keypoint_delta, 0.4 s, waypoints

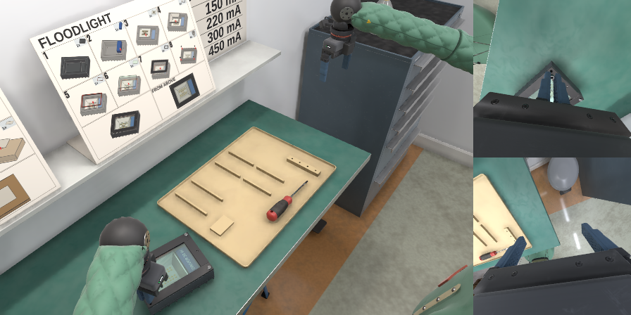R 314 627 1098, 0 100 0, 75 0 67, 110. L -214 776 395, 0 100 0, -93 0 37, 8. Camera 863, -1 68 74, 100 2 0

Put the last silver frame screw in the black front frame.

R499500500 L502500501504499498496499501
